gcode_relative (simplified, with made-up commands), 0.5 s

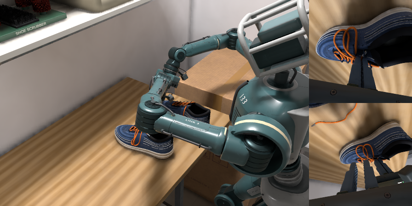R 500 -106 171, 18 57 -80, -90 43 10, 14. L 500 28 119, 26 30 -92, -76 65 0, 2. Base. Camera 24 884 919, 37 -73 -57, -90 -43 -3

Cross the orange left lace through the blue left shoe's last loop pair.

T2 G91 G1 X-4.2 Y-2.8 Z-1.5 A-11.7 B1.8 C-10.8 S0.0
